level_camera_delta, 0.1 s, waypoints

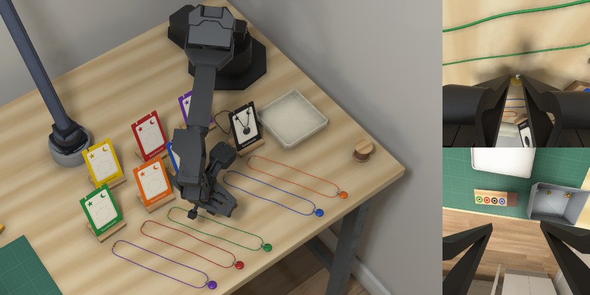R -441 1254 422, -3 100 0, 67 2 75, 66. L -41 1433 867, 20 94 28, -81 0 58, 15. Camera 1454, -1 81 58, 100 2 0

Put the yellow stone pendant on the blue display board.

R500500500500500500500 L500507500500499500500
